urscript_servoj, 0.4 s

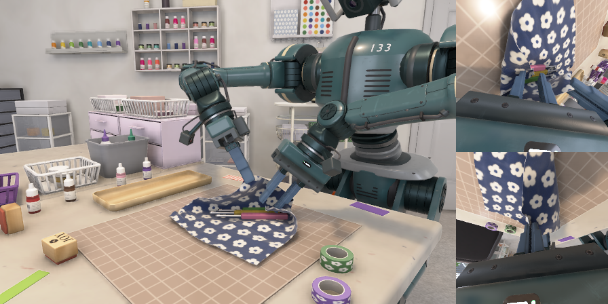R joints 87 35 -93 93 -67 66 -79, 459 -40 97, -14 50 -85, -77 -60 -23, 2. L joints 87 30 -107 121 -136 54 153, 419 -12 41, 42 -42 -80, 56 -57 60, 25. Torso joints 270. Base. Camera 889 360 271, -67 -71 -21, -73 68 -1
servoj([1.5218, 0.6075, -1.6176, 1.6258, -1.1773, 1.1436, -1.3846]) # right
rq_move(250) # right
servoj([1.5128, 0.5165, -1.8736, 2.1061, -2.3683, 0.9395, 2.6633]) # left
rq_move(197) # left
set_torso([0.270])
set_base([0.000, 0.000, 0.0000])

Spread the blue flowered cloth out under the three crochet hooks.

servoj([1.4512, 0.5459, -1.6143, 1.5180, -1.1655, 1.1206, -1.4502]) # right
rq_move(253) # right
servoj([1.4987, 0.5315, -1.8794, 2.1220, -2.3925, 0.9419, 2.6696]) # left
rq_move(233) # left
set_base([0.000, 0.000, 0.0001])
